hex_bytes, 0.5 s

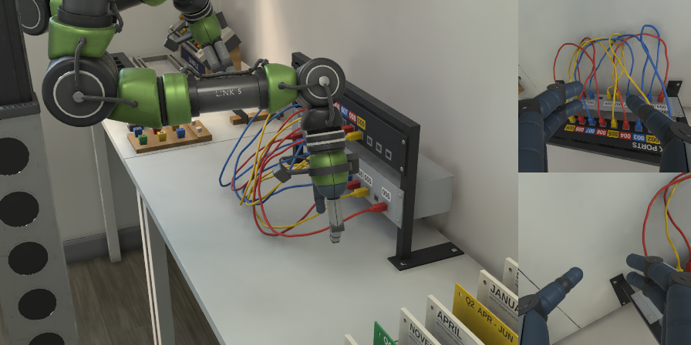R 101 580 1017, 7 95 30, -10 -29 95, 49, tips 0 -34 146, 12 33 146, -12 33 147. L -71 446 1332, 36 92 -13, -11 19 98, 49, tips 0 34 146, 12 -32 147, -12 -33 146. Base. Camera 1527, -1 43 90, 100 3 0

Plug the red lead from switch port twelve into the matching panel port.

7F67FD8058008008009B28008008008008008008008008008068027FC8008008009BD800800800800800800800800800800800800
